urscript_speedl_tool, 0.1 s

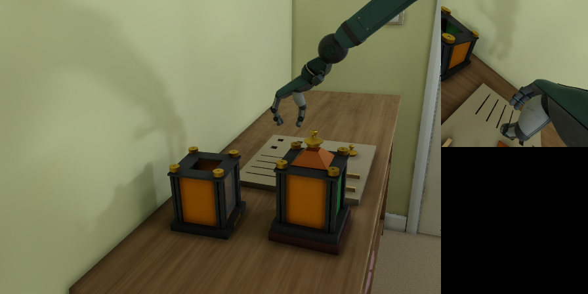R 173 393 1106, 0 100 0, -85 0 53, 40, tips 15 19 124, 24 74 125, 7 74 126. Base. Camera 1353, -2 38 92, 100 6 0

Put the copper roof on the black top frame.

speedl(in_tool([0.004, 0.002, -0.002, 0.01, 0.01, -0.02]), a=5)
rq_move(147)
set_thumb([0.000, 0.000, 0.000])
set_index([0.000, 0.000, 0.000])
set_middle([0.000, 0.000, 0.000])
set_base([-0.292, -0.004, 0.35])
